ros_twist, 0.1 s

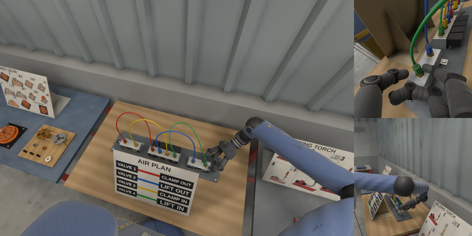R 560 -183 86, -64 54 -54, 76 50 -41, 1, tips 0 -21 169, 15 31 178, -15 -25 119. Base. Camera 195 -134 1063, 52 19 -84, 33 -94 -1

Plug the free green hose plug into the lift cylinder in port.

twist: {linear: {x: 0.007, y: -0.002, z: 0.009}, angular: {x: 0.00, y: 0.00, z: 0.00}}
gripper: {position: 0.027}
thumb: {thumb_x: 0.000, thumb_y: -0.339, thumb_z: 0.090}
index: {index_x: 0.000, index_y: 0.192, index_z: 0.009}
middle: {middle_x: 0.000, middle_y: 0.152, middle_z: 0.300}
cmd_vel: {linear: {x: 0.000, y: 0.000}, angular: {z: 0.00}}
